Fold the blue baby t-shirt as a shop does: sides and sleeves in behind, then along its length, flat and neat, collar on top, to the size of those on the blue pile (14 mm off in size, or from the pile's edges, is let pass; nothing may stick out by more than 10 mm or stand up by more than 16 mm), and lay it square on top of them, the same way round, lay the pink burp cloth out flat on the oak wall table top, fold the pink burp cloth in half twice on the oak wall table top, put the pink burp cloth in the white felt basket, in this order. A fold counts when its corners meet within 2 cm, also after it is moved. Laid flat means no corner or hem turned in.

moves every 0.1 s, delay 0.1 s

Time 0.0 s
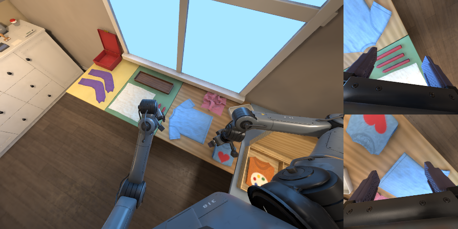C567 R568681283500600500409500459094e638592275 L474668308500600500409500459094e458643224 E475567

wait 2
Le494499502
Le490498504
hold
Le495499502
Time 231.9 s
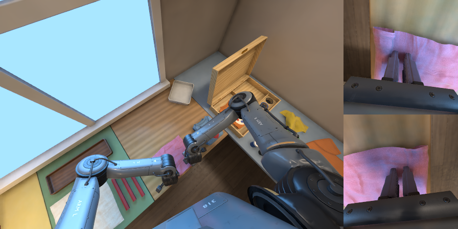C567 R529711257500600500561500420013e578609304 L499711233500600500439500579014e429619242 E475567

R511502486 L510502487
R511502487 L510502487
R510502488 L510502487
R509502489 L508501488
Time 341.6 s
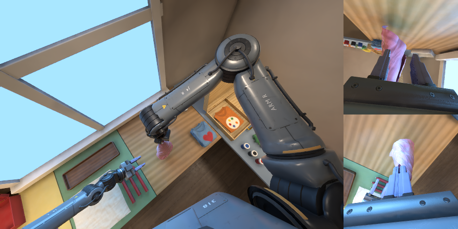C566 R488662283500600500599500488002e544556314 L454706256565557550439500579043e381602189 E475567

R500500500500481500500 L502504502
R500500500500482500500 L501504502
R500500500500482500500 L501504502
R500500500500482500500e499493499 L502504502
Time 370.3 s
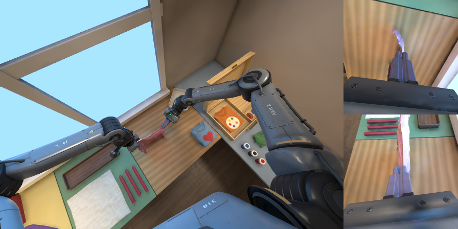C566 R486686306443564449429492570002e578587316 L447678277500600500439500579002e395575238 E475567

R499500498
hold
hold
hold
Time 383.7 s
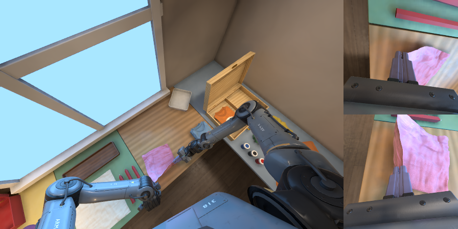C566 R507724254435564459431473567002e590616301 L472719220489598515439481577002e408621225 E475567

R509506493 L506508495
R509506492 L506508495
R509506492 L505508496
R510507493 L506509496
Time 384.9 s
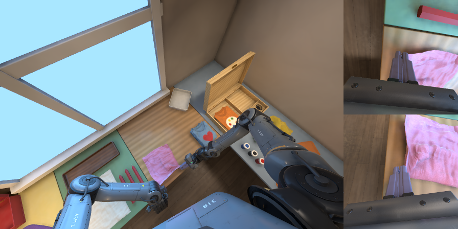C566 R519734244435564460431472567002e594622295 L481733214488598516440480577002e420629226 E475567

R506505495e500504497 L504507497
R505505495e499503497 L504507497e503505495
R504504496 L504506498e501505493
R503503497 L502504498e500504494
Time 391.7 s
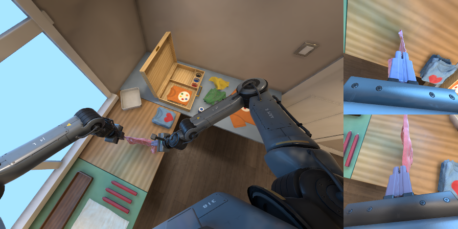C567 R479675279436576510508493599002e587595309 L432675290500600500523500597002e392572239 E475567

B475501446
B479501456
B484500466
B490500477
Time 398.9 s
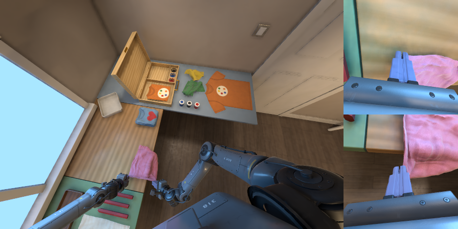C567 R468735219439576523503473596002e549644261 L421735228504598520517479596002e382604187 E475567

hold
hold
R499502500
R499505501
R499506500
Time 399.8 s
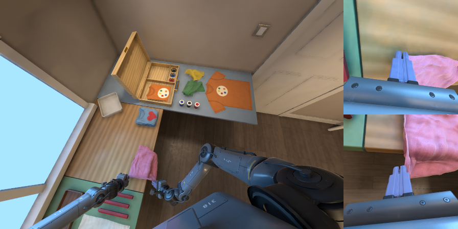C567 R467738219439576523502473596002e549645259 L421735228504598520517479596002e382604187 E475567

R500503501500500500520
R500502499
R500501500500500500518
hold
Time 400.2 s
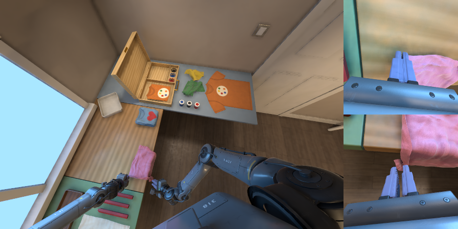C567 R467739219439576522502473596015e549645259 L421735228504598520517479596002e382604187 E475567

R502499500
R508493498
R514486497
R515483498
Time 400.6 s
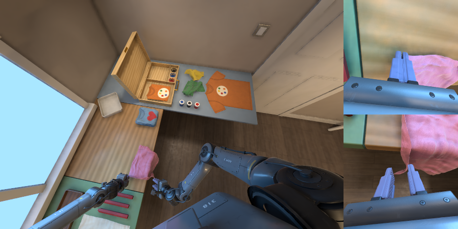C567 R470737219439576522502473596030e550645260 L421735228504598520517479596002e382604187 E475567

R511482499
R506485502498500501497
R503489506495500501496
R502490512494500501500
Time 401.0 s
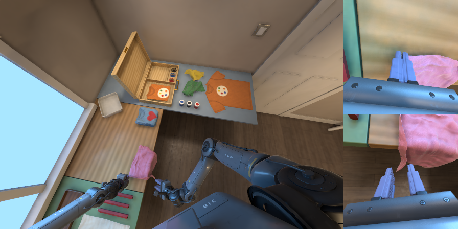C567 R474729219438576520502477597027e553642268 L421735228504598520517479596002e382604187 E475567

R502490518495500501497
R503492522495500501500
R504493524495500501500
R504494526495500501500e527493517
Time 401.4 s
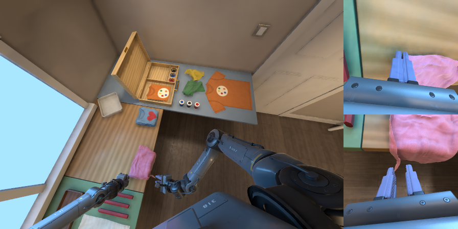C567 R475726227438577515503484599024e558639275 L421735228504598520517479596002e382604187 E475567

R503495526495500501497e530494513
R504496525496500501500
R502496525497500501500
R502498522497500501500
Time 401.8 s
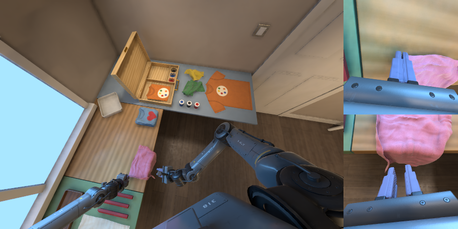C567 R477723240436577509503491600021e570634284 L421735228504598520517479596002e381604187 E475567

R502499518497500501500
R502499510
R500500503
hold
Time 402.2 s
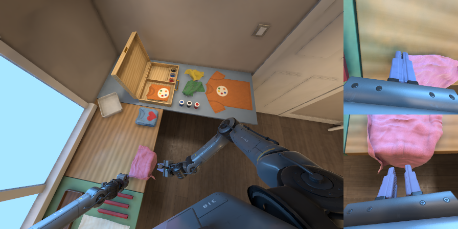C567 R478723245436576507503493600021e572632287 L421735228504598520517479596002e381604187 E475567

hold
hold
hold
hold
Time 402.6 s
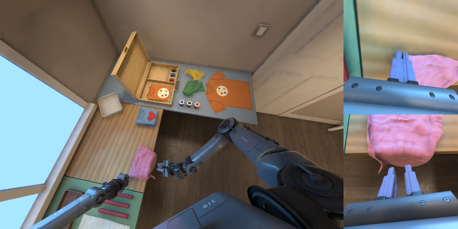C567 R477723245436576507503493600021e572632287 L421735228504598520517479596002e382604187 E475567

hold
hold
hold
hold
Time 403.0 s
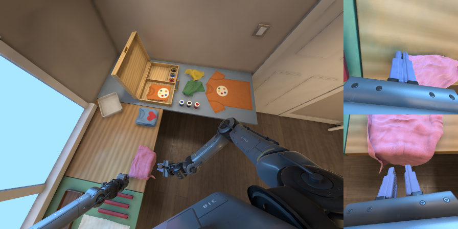C567 R477723245436576507503493600021e572632287 L421735228504598520517479596002e382604187 E475567

hold
hold
hold
hold
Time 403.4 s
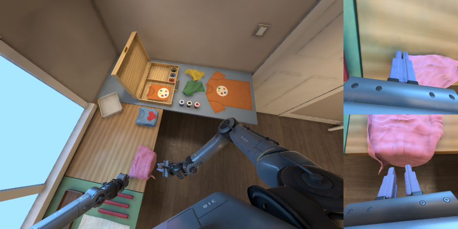C567 R477723245436576507503493600021e572632287 L421735228504598520517479596002e382604187 E475567

hold
hold
hold
hold
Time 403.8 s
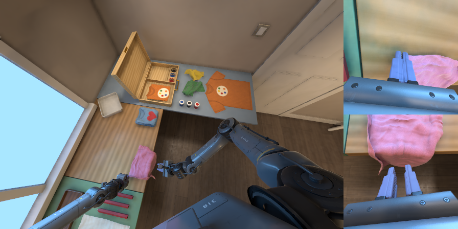C567 R477723245436576507503493600021e572632287 L421735228504598520517479596002e382604187 E475567

hold
hold
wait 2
R498498504498501498497
R496496509496503497500
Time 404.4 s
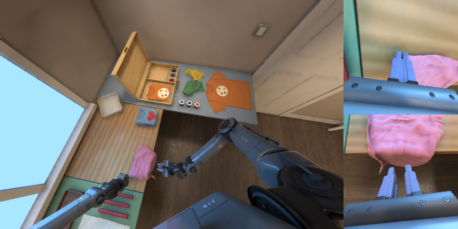C567 R477723245436577507503494600021e572632287 L421735228504598520517479596002e382604187 E475567

R495494513494505496500
R494494513493506495500
R492494514492506494500
R490493516491507493494
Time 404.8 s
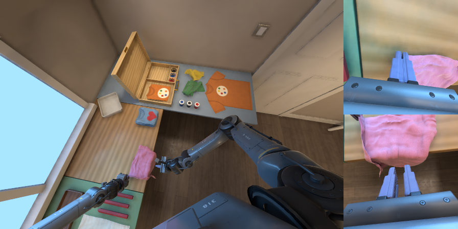C567 R474720251443582504512504599018e573630290 L421735228504598520517479596002e382604187 E475567

R488494517490508493500
R487495517490508493500
R486496516490509492500
R485497517491510491496
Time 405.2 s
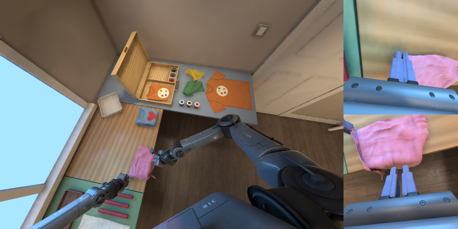C567 R468718259452588498526517595012e568629290 L421735228504598520517479596002e381604187 E475567

R485498516492511491500
R485498515493512490500
R485499514494512490500
R484499513495511491495
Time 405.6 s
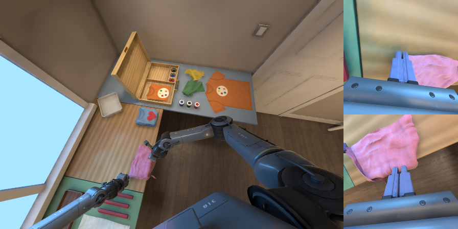C567 R462717265463593495543522588005e560630289 L421735228504598520517479596002e381604187 E475567

R485499511495510491500
R486499510496509492500
R488500508497507494500
R491501506497506495500
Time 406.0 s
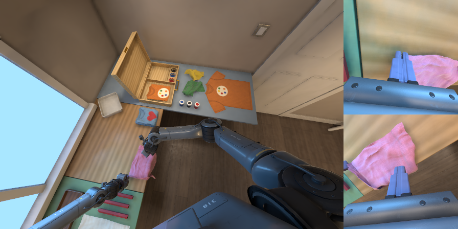C567 R456717270474596493558521579000e547629286 L421735228504598520517479596002e382604187 E475567

R495500503498504497500
hold
hold
hold
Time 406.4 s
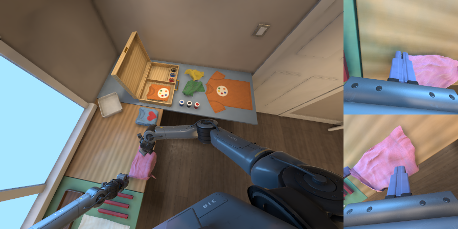C567 R454717271477597492562521575000e542628284 L421735228504598520517479596002e382604187 E475567

hold
hold
R501500500 L501500500 B501500501
L501500501500501500500 B501500502
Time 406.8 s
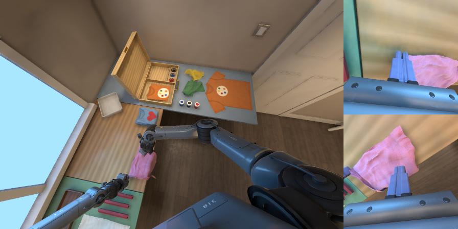C567 R454717271477597492562521575000e542628285 L421735228504598520517479596002e382604187 E475567

R502500500 L501500502 B501500503
R503500500500501500500 L502500501500501500500 B502500504
R504500500 L503500501 B503500506
R505500501500502500500 L503500502500501500500 B503500507
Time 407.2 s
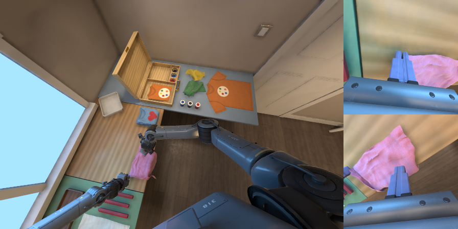C567 R455717271477597492563521575000e543629285 L422735228504598520518479596002e382604187 E475567

R506500501500502500500 L503500502500502500500 B503500508
R507501500500502500500 L504500502500502500500 B504500509
R507500500500502500500 L504500503501502500500 B505501510
R508500500500502500500 L504500504501503500500 B505501511
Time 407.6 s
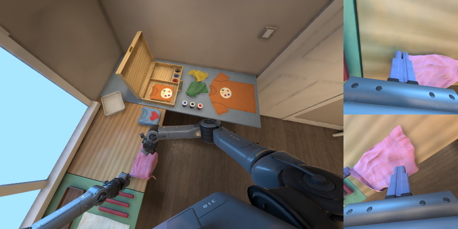C567 R458716271477597493565521573000e546629285 L423734229505598520521479595002e382605188 E475567

R508500500500502500500 L505500503500503500500 B505500513
R510500500500503500500 L506500503500503500500 B506500514
R511500500500503500500 L506500504500503500500 B507500515
R511500500500503500500 L506500504500503500500 B507500515
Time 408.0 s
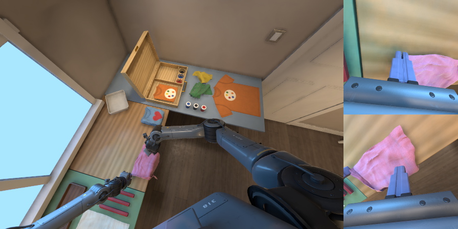C567 R461720272477597494568521570000e549633287 L424738231506598520525479594002e381609191 E475567

R511500499500503500500 L507500504500503500500 B507500516
R513500499500504500500 L508500504500504500500 B507501518
R513500499500504500500 L508500505500504500500 B508501519
R513500499500504500500 L508500504500504500500 B509500519
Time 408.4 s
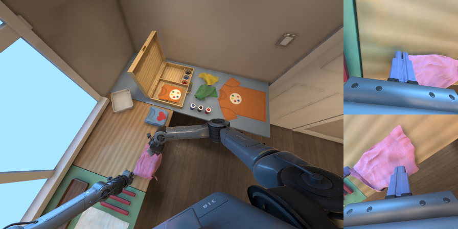C566 R465718273476597495571521567000e554632291 L427736235506598520529479593002e382608194 E475567

R514500499500504500500 L509500504500504500500 B509500520
R515500499500504500500 L510500504500504500500 B509501521
R514501498500504500500 L509500504500504500500 B509501521
R514500498500504500500 L509499505500504500500 B510500521
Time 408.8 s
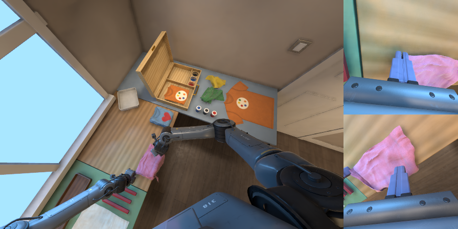C566 R472714271476597497576521561000e562629285 L431732235508598519536479591002e382605196 E475567

R516500498500504500500 L510500505500504500500 B510500522
R516500497500505500500 L511500504500505500500 B510501523
R516500496499505500500 L510500503500505500500 B510501524
R516500496500504500500 L510500503501505500500 B510500524
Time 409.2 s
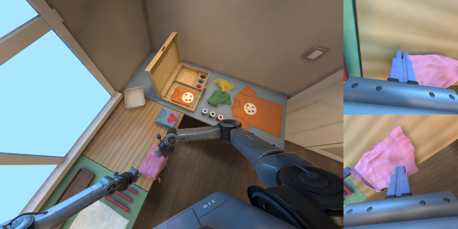C567 R479718267476597498580521557000e569634284 L436736234509598518542480589002e384610196 E475567

R517500497500505500500 L512500505501505500500e504502510 B511500524
R517501496500505500500 L512500503500505500500 B511501524
R516500496500505500500 L510500504500505500500 B511501524
R515500494500505500500 L511500502500505500500 B510501524
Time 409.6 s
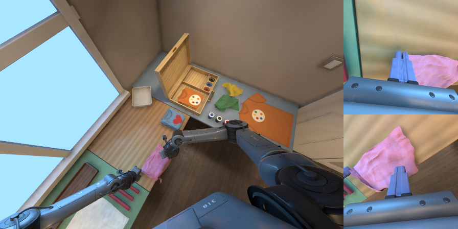C566 R482722268476597500584521550000e573638284 L436740238510598518549479585002e381615202 E475567

R517500495500504500500 L513500502500505500500 B510500524
R516500495500504500500 L512500502500505500500 B511500524
R516500495500505500500 L511500503500505500500 B511501525
R515500494500505500500 L510500502500504500500 B511501525
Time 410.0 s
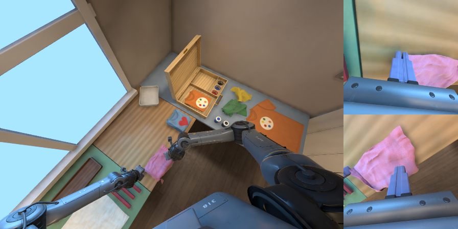C566 R494717268476597502587521545000e585633286 L447735242512598517555479581002e389612208 E475567

R515500493500505500500 L511500501500504500500 B510501524
R516500494500505500500 L513500501500505500500 B510500523
R515500494500504500500 L512500501500505500500 B510500523
R514500493500504500500 L511500501500505500500 B510500523
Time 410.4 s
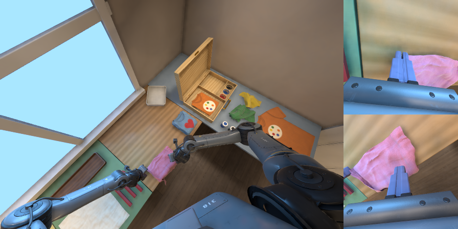C566 R503722264476597504590521538000e594637284 L454740241512598517560479577002e393618208 E475567

R514500493500505500500 L510500501500504500500 B510501522
R513500493500505500500 L510500501500504499500 B510501522
R513501493500504500500 L510500501500504499500 B510501521
R512500493500504500500 L510500501500504500500 B509500520
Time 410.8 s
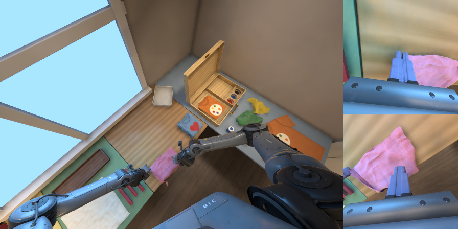C567 R512716260476597505593521531000e602629282 L461734241514598515565479573002e397614210 E475567

R513500493500504500500 L510500500500504500500 B508500520
R512500493500503500500 L510500500500504500500 B508500519
R511500493500503500500 L508500499500504500500e505501508 B508501518
R510500494500504500500 L508500500500504500500 B508501517
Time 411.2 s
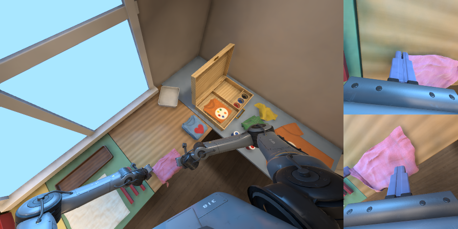C566 R513717256477597507594521526000e603629278 L461735240515598514570479569002e395616212 E475567

R509500494500503500500 L508500500500503500500 B507500517
R509500494500503500500 L508500500500503500500 B507500516
R509500494500503500500 L507500500500503500500 B506500514
R507500495500503500500 L506500500500503500500 B506500513
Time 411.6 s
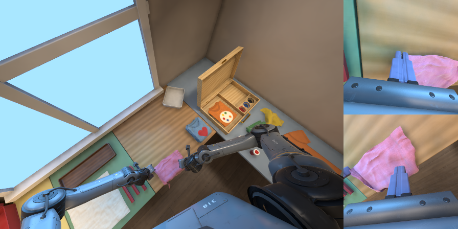C567 R516719254477597508595521521000e605629279 L463737240515598514573479565002e396618215 E475567

R507500495 L506500499 B506500512
R506500496500502500500 L506500499500502500500 B505501511
R505500496500502500500 L505500499500502500500 B504501510
R505500495499502500500 L504500498500502500500 B504500509
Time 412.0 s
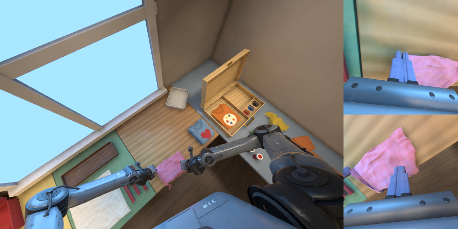C567 R524720253477597509596521517000e613630278 L471738242516598513576479562002e402620218 E475567

R505500497 L504500499500502500500 B503500508
R504500498500501500500 B503500507
R502500497 L502500500500501500500 B502500505
R501500498500501500500 L502500500 B502500504
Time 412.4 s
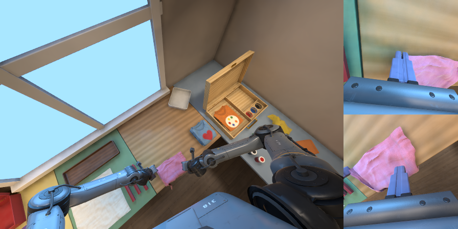C567 R521719254478597509597521515000e609628280 L468737244516598512577480560002e398620222 E475567

R502500499
B501500501
hold
hold
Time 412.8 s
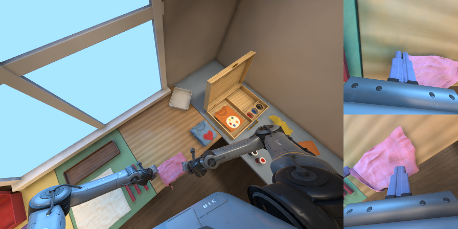C567 R522719254478597509597521514000e610628280 L468737244516598512577480560002e398620222 E475567

hold
hold
R500500500
hold
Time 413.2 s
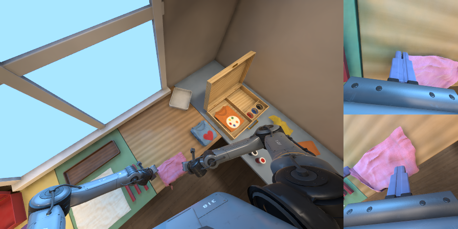C567 R522719254478597509597521514000e610628280 L468737244516598512577480560002e398620222 E475567

hold
hold
hold
hold
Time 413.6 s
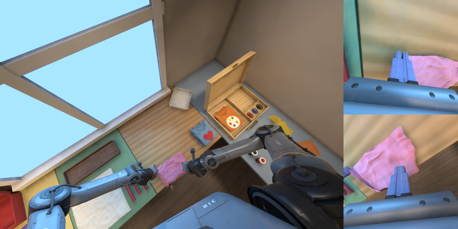C567 R522719254478597509597521514000e610628280 L468737244516598512577480560002e398620222 E475567

hold
hold
hold
hold
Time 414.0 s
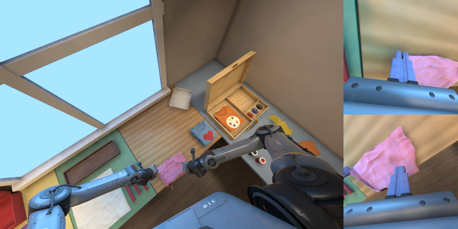C567 R522719254478597509597521514000e610628280 L468737244516598512577480560002e398620222 E475567

R499500503499503499500
R498500506498507499500
R497501508498509499500
R498502509498510498500
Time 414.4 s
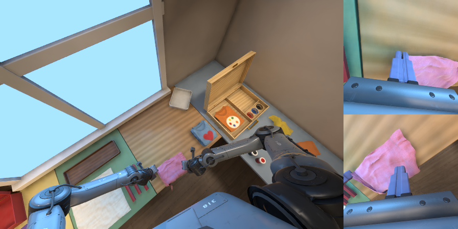C567 R521719255479597509598520507000e610629279 L468737244516598512577480560002e398620222 E475567

R497503511497512497500
R496503512497513497500
R496504511497514498500
R497506511496516498500
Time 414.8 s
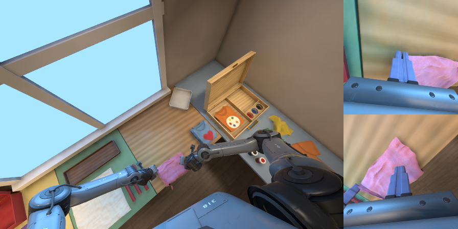C567 R520721260484598508598516488000e608633276 L468737244516598512577480560002e398620222 E475567

R496506511496516497500
R496506511496516497500
R496508509496517497500
R497509507496517497500
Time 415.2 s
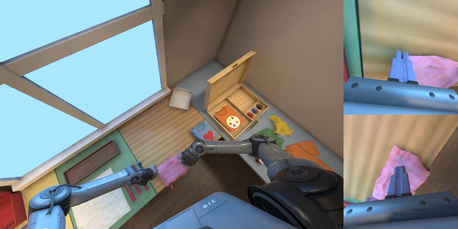C567 R518724265491599504591510460000e602639269 L468737244516598512577480560002e398620222 E475567

R497508506497516497500
R497509506498515497500
R497510505498514497500
R498511504499513498500
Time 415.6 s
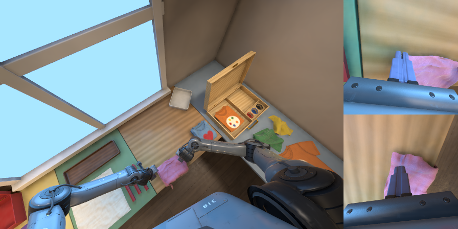C567 R517728268496600502579504439000e597643265 L468737244516598512577480560002e398620222 E475567

R498512504499512498500
R498512504499511498500
R498512503499510499500
R499511502499509499500
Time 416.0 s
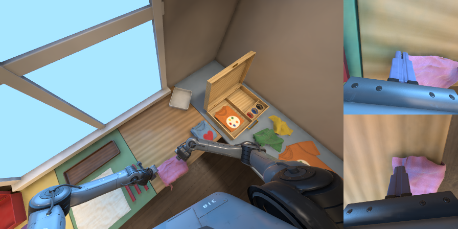C567 R516734269499600500567501426000e594645263 L468737244516598512577480560002e398620222 E475567

R500509501500508499500
R499507501500506499500
R500504500
R500501500500501500500
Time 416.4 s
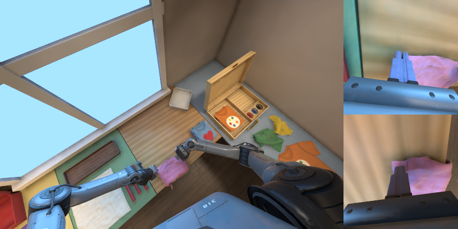C567 R516737270500600500561500421000e592646261 L468737244516598512577480560002e398620222 E475567

hold
hold
hold
hold
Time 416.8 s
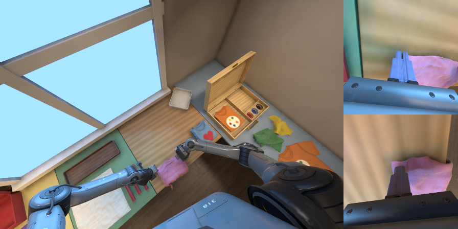C567 R516737270500600500560500420000e592646261 L468737244516598512577480560002e398620222 E475567

hold
hold
hold
hold
